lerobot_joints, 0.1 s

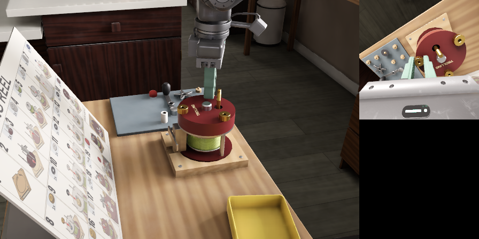R joints -15 42 84 0 54 -167, 571 72 125, -1 0 -100, -4 100 0, 19. Torso joints 471. Camera 480 811 515, 17 -83 -53, -98 -21 1
{"j1.pos": -15.2, "j2.pos": 42.2, "j3.pos": 84.1, "j4.pos": 0.0, "j5.pos": 54.0, "j6.pos": -167.2, "grip.pos": 18, "t1.pos": 470.5}

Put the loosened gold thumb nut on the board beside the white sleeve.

{"j1.pos": -15.3, "j2.pos": 41.9, "j3.pos": 84.0, "j4.pos": 0.0, "j5.pos": 54.5, "j6.pos": -167.3, "grip.pos": 0, "t1.pos": 470.6}
